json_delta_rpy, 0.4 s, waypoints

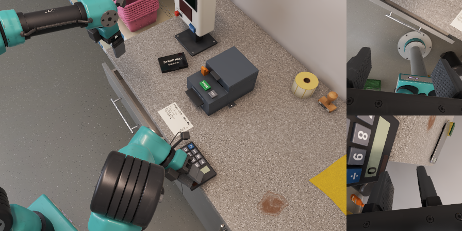R 506 -170 60, 18 -82 -55, 37 -46 81, 38. L 622 286 251, 0 0 -100, 0 -100 0, 94. Camera 254 -388 1001, 35 38 -86, 67 -74 -6

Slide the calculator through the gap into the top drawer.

{"right": {"position": {"x": -23.4, "y": 7.4, "z": -1.1}, "rotation": {"roll": -8.7, "pitch": 6.3, "yaw": 10.2}}, "left": {"position": {"x": 0.1, "y": 0.0, "z": 0.0}}}
